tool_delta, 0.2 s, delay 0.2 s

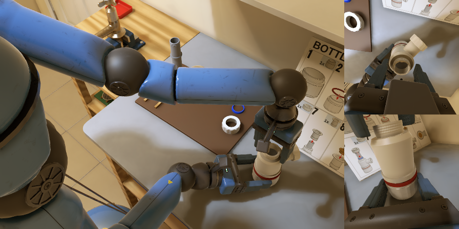R 163 854 448, 96 24 16, 16 0 -99, 67. L 177 744 451, 1 100 -1, 73 -1 -68, 62. Camera 884, -7 79 61, 100 9 0

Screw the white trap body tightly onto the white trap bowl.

R500500500500500500491 L500500500500500399500
